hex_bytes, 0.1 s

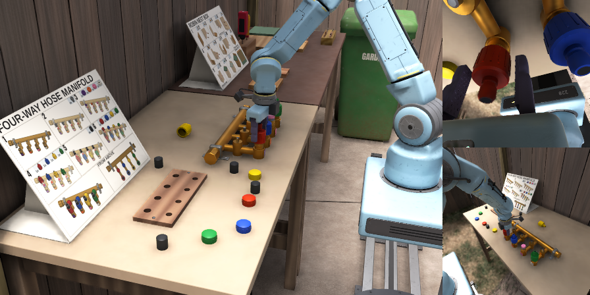R 121 586 1328, -1 100 0, 47 1 89, 56. Camera 662, 0 44 90, 100 0 0

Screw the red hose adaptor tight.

7F47DB80980080080059C
